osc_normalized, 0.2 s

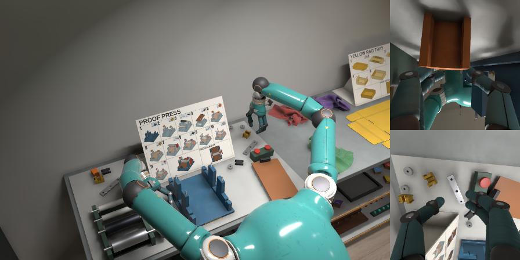R 570 -375 131, 0 -1 -100, -100 0 0, 40, tips 0 -29 146, 12 28 147, -12 28 147. L 452 196 40, -86 -14 -50, 16 -99 -1, 40, tips 0 29 145, 12 -28 146, -12 -28 147. Base. Camera -364 603 1177, 65 -44 -63, -56 -83 0

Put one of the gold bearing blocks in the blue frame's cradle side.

[0.000, 0.000, 0.000, 0.000, 0.000, 0.000, 0.37, 0.000, 0.000, 0.000, 0.000, 0.000, 0.000, 0.000, 0.000, 0.000, -0.003, 0.001, 0.020, 0.008, -0.037, 0.000, 0.36, 0.000, 0.000, 0.000, 0.000, 0.000, 0.000, 0.000, 0.000, 0.000, 0.000, 0.000, 0.000]
